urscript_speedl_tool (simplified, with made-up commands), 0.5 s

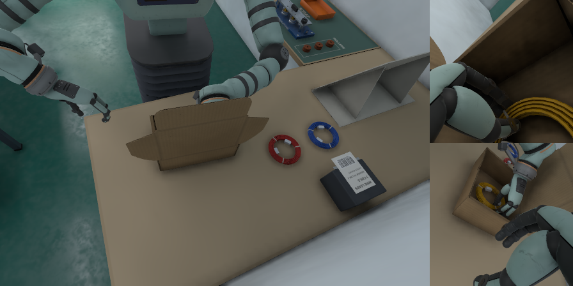R -260 472 337, 0 100 0, 100 0 -8, 48, tips 13 9 104, 18 70 105, 4 70 105. L -40 601 323, 0 100 0, 81 0 58, 10, tips 12 -26 104, 18 -49 106, 3 -49 105. Base. Camera 628, 9 86 50, 99 -10 0

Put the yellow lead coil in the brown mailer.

right: speedl(in_tool([0.000, 0.000, 0.000, 0.00, 0.00, 0.00]), a=5)
right: rq_move(103)
right: set_thumb([0.000, 0.000, 0.000])
right: set_index([0.000, 0.000, 0.000])
right: set_middle([0.000, 0.000, 0.000])
left: speedl(in_tool([0.002, 0.001, 0.017, 0.00, 0.00, 0.00]), a=5)
left: rq_move(208)
left: set_thumb([-0.005, 0.039, 0.011])
left: set_index([0.002, -0.029, 0.009])
left: set_middle([-0.001, -0.015, 0.005])
set_base([0.000, 0.000, 0.000])
